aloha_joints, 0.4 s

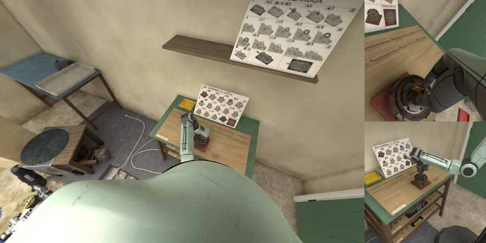R joints -24 14 84 -37 -103 92, 542 75 121, 0 0 -100, 26 -97 0, 6, tips 19 38 149, 21 72 150, 8 54 76, -14 52 67. Torso joints 810. Base. Camera 53 18 966, 53 25 -81, 43 -90 0
[-0.420, 0.249, 1.468, -0.650, -1.803, 1.598, 0.05, 0.019, 0.038, 0.149, 0.021, 0.072, 0.150, 0.008, 0.054, 0.076, -0.014, 0.052, 0.067, 0.810, 0.000, 0.000, 0.000]

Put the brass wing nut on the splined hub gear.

[-0.424, 0.250, 1.470, -0.651, -1.810, 1.596, 0.07, 0.019, 0.037, 0.149, 0.021, 0.073, 0.150, 0.008, 0.054, 0.076, -0.014, 0.052, 0.067, 0.810, 0.000, 0.000, 0.000]
